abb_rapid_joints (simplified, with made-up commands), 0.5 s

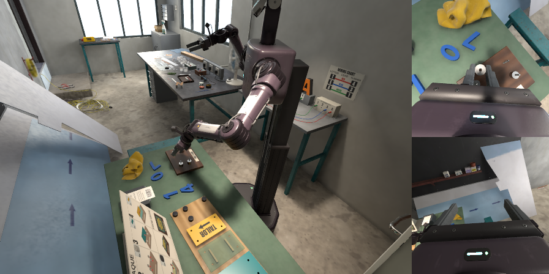R joints -12 58 61 144 -73 -9 -73, 451 -312 588, 93 23 -29, 23 -97 -2, 110. L joints 45 48 -84 100 -22 -42 -88, 518 140 111, 56 -14 -82, -24 -97 0, 24. Torso joints 889. Base. Camera 334 1091 878, 0 -82 -57, -100 -2 2
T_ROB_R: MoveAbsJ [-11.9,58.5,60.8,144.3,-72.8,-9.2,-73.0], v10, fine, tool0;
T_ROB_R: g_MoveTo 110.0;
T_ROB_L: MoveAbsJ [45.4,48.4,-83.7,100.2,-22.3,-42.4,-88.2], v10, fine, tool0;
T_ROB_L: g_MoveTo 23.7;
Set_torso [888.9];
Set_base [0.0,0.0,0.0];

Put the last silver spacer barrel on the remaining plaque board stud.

T_ROB_R: MoveAbsJ [-11.9,58.5,60.9,144.4,-72.9,-9.1,-72.8], v10, fine, tool0;
T_ROB_L: MoveAbsJ [46.8,33.8,-85.3,89.4,-22.4,-42.2,-92.2], v200, fine, tool0;
T_ROB_L: g_MoveTo 13.6;
Set_base [0.0,-0.1,0.0];
